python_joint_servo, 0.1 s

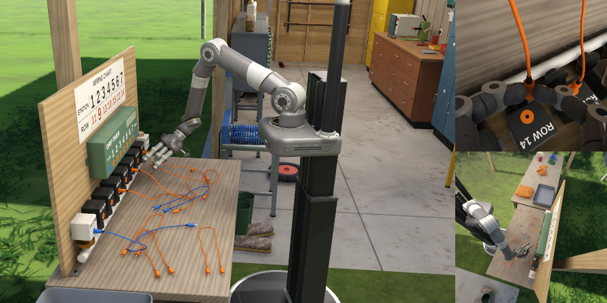R joints 38 61 -7 101 -68 -56 -2, 614 -280 111, 66 30 -68, 17 83 53, 5, tips 0 -17 160, 30 89 178, 0 11 162, -30 89 179. Torso joints 943. Base. Camera 589 1739 1005, -15 -91 -38, -99 15 3
arm.servo_j([0.671, 1.069, -0.125, 1.760, -1.187, -0.978, -0.043])
arm.gripper.move(0.005)
arm.move_thumb(0.000, -0.017, 0.160)
arm.move_index(0.030, 0.089, 0.178)
arm.move_middle(0.000, 0.011, 0.162)
arm.move_ring(-0.030, 0.089, 0.179)
torso.move(0.943)
base.move(0.000, 0.000, 0.000)

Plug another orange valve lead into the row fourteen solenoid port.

arm.servo_j([0.672, 1.072, -0.126, 1.749, -1.204, -0.982, -0.019])
arm.gripper.move(0.000)
arm.move_thumb(0.000, -0.003, 0.151)
arm.move_index(0.030, 0.092, 0.178)
arm.move_middle(0.000, -0.009, 0.149)
arm.move_ring(-0.030, 0.092, 0.178)
